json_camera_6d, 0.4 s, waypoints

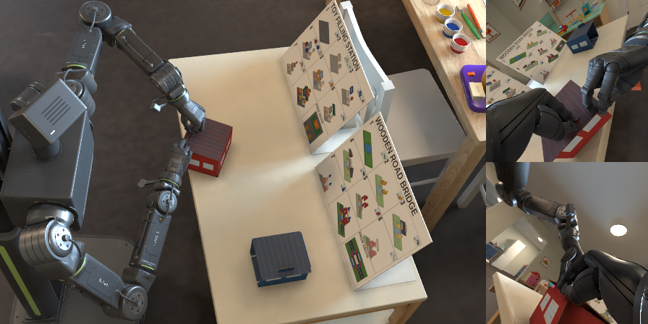R -186 -50 1916, 18 -46 87, 27 -83 -49, 0, tips 10 35 103, 18 35 101, 5 48 105, -9 35 47, -18 35 43. L -157 -92 1935, -12 56 82, -91 -39 14, 0, tips 14 -34 104, 18 -43 106, 4 -41 105, -10 -40 101, -23 -40 92. Base. Camera 1680, 7 -55 -83
{"right": {"position": [-0.186, -0.050, 1.916], "rotation": [-0.947, -0.320, 0.027, 0.266, -0.828, -0.494], "gripper": 0.000, "thumb": [0.010, 0.035, 0.103], "index": [0.018, 0.035, 0.101], "middle": [0.005, 0.048, 0.105], "ring": [-0.009, 0.035, 0.047], "little": [-0.018, 0.035, 0.043]}, "left": {"position": [-0.157, -0.092, 1.935], "rotation": [-0.394, 0.732, -0.556, -0.912, -0.388, 0.136], "gripper": 0.000, "thumb": [0.014, -0.034, 0.104], "index": [0.018, -0.043, 0.106], "middle": [0.004, -0.041, 0.105], "ring": [-0.010, -0.040, 0.101], "little": [-0.023, -0.040, 0.092]}, "base": [0.000, 0.000, 0.000]}

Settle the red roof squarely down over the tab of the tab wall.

{"right": {"position": [-0.188, -0.050, 1.917], "rotation": [-0.948, -0.316, 0.034, 0.262, -0.836, -0.481], "gripper": 0.000, "thumb": [0.022, 0.068, 0.081], "index": [0.015, 0.027, 0.096], "middle": [0.003, 0.023, 0.088], "ring": [-0.009, 0.035, 0.048], "little": [-0.018, 0.035, 0.042]}, "left": {"position": [-0.159, -0.090, 1.938], "rotation": [-0.393, 0.732, -0.556, -0.912, -0.389, 0.131], "gripper": 0.000, "thumb": [0.018, -0.070, 0.080], "index": [0.015, -0.018, 0.092], "middle": [0.004, -0.030, 0.098], "ring": [-0.010, -0.037, 0.100], "little": [-0.023, -0.040, 0.092]}, "base": [0.000, 0.000, 0.000]}
